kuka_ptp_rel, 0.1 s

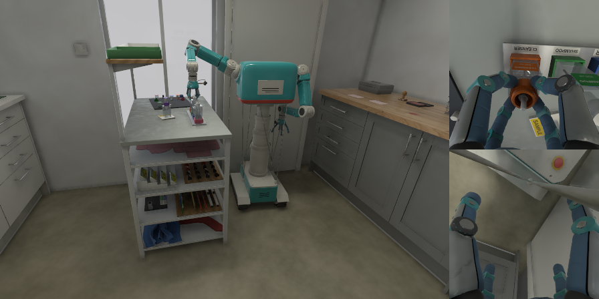R joints -34 7 -26 122 -6 -87 28, 130 -214 579, -1 0 -100, 98 -21 -1, 126, tips 0 -73 123, 72 0 123, 0 72 123, -72 0 123. L joints 126 88 77 119 72 67 51, -159 561 952, 0 0 -100, -58 -81 0, 27, tips 0 20 122, 20 0 122, 0 -21 122, -20 0 122. Torso joints 390. Base. Camera -1876 575 1356, 90 -13 -42, -13 -99 2

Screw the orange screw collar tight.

L: PTP_REL {A1 1.02, A2 -0.04, A3 -0.75, A4 0.11, A5 0.03, A6 -0.33, A7 -11.71}
L: GRIP(12.0)
